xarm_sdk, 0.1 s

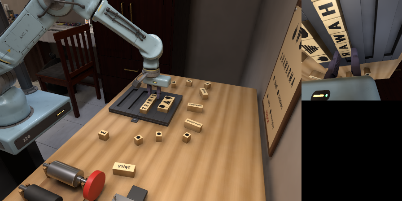R 583 258 39, -1 -1 -100, -100 2 1, 27. Base. Camera 843 -388 449, -32 78 -54, 93 37 -1
arm.set_servo_cartesian([583.5, 258.0, 39.0, 179.6, -0.7, -91.0])
arm.set_gripper_position(317)
base.move(0.0, 0.0, 0.0)

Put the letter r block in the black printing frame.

arm.set_servo_cartesian([583.6, 258.0, 38.1, 179.5, -0.7, -91.0])
arm.set_gripper_position(494)
base.move(-0.1, 0.0, 0.0)
